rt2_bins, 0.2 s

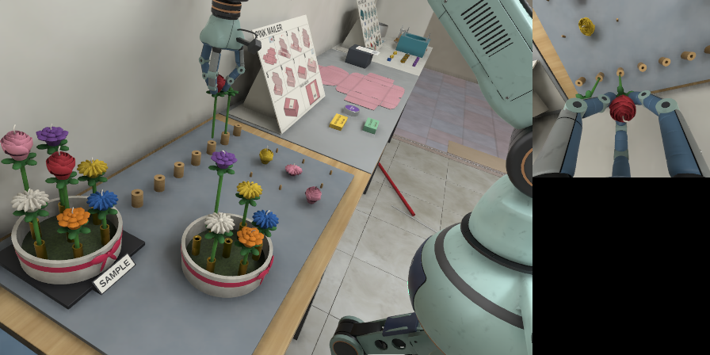R 589 -81 189, 0 0 -100, 70 71 0, 20, tips 0 -17 147, 16 11 147, -16 9 146. Base. Camera 186 638 512, 26 -79 -55, -89 -42 18

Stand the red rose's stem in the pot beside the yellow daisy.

0 128 129 129 128 128 128 245 128 128 128 128 128 128 128 128 128 128 128 128
